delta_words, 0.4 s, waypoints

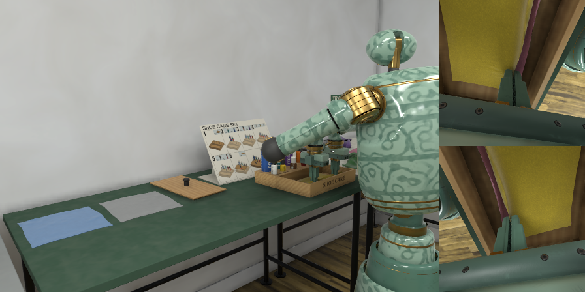R 507 421 1536, 0 100 0, -63 0 78, 2. L 386 421 1432, 0 100 0, 64 0 -77, 2. Base. Camera 466, -1 18 98, 100 3 0

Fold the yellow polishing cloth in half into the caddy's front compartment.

R right 3 down 6 near 3 tipaway 0 close 2 L right 3 down 6 near 2 tipaway 0 close 2 B500500500
